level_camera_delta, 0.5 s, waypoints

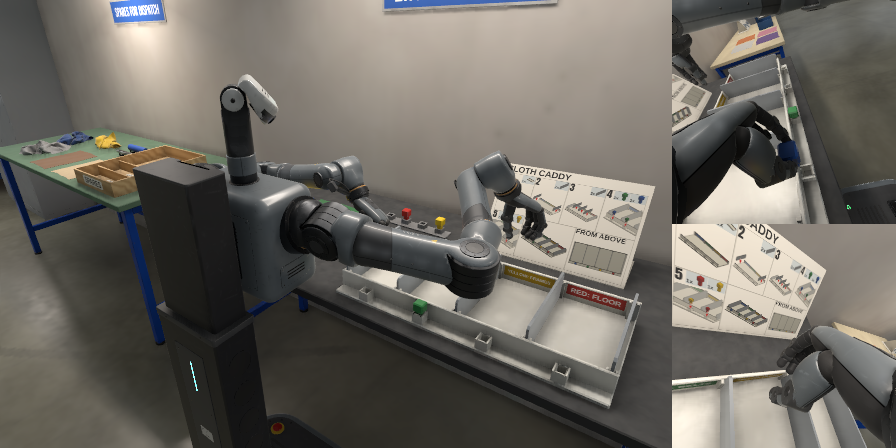R 467 539 1052, 0 100 0, 98 0 22, 30, tips 17 23 124, 26 70 125, 6 70 125, -15 70 121. L 66 566 1042, -19 95 -26, -90 -6 44, 12, tips 17 -27 123, 25 -64 124, 6 -45 63, -14 -43 56. Base. Camera 728, -2 43 90, 100 4 0

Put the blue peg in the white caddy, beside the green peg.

R500500500500500500501t500500500i500500500m500500500r500500500 L496552487499504500488t504483495i499517494m500501501r500501501
